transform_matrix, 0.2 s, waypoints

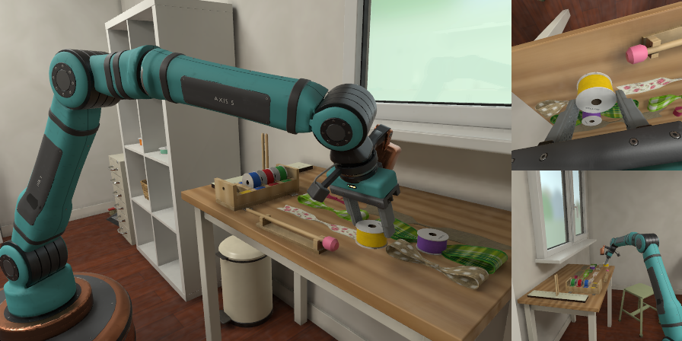R 563 -785 88, 40 0 -91, 0 100 0, 57. Base. Camera 46 -1119 354, 58 77 -26, 79 -61 -4
matrix: -0.915 0.001 0.404 0.563 0.001 1.000 -0.002 -0.785 -0.404 -0.001 -0.915 0.088; gripper: 0.057
base: 0.000 0.000 0.000

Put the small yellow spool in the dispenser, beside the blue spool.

matrix: -0.915 0.001 0.404 0.548 0.002 1.000 0.000 -0.720 -0.404 0.001 -0.915 0.093; gripper: 0.055
